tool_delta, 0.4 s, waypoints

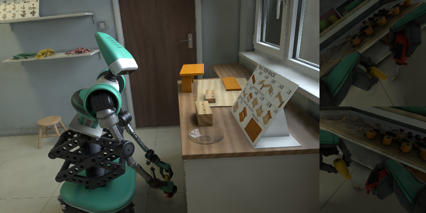R -39 1142 1344, 2 90 43, 100 -6 7, 27, tips -4 24 121, 21 58 123, 5 74 125, -12 77 121, -28 70 109. L -45 1132 1452, 11 97 -19, -96 16 25, 16, tips 15 -30 124, 24 -64 126, 5 -58 124, -10 -43 56, -22 -42 50. Base. Camera 1291, -3 36 93, 100 9 0

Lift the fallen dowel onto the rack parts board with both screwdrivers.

R500499500500500500485t513544481i499493498m501478491r500493499l507499499 L500499500500500500485t508457476i495534481m501514493r500500500l501500501 B500500500
